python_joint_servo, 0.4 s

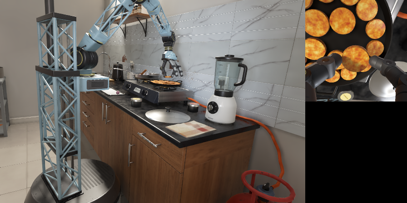R joints 62 37 64 107 -46 63 110, 648 -193 1037, -1 -13 -99, 2 -99 13, 48, tips 0 -37 175, 30 99 174, 0 34 178, -30 100 173. Torso joints 481. Base. Camera -464 -1168 1157, 68 69 -23, 72 -69 7
arm.servo_j([1.077, 0.639, 1.109, 1.874, -0.797, 1.102, 1.918])
arm.gripper.move(0.048)
arm.move_thumb(0.000, -0.037, 0.175)
arm.move_index(0.030, 0.099, 0.174)
arm.move_middle(0.000, 0.034, 0.178)
arm.move_ring(-0.030, 0.100, 0.173)
torso.move(0.481)
base.move(0.000, 0.000, 0.000)

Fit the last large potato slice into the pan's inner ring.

arm.servo_j([1.050, 0.670, 1.067, 1.890, -0.842, 1.056, 1.967])
arm.gripper.move(0.033)
arm.move_thumb(0.000, -0.033, 0.175)
arm.move_index(0.030, 0.100, 0.174)
arm.move_middle(0.000, 0.027, 0.176)
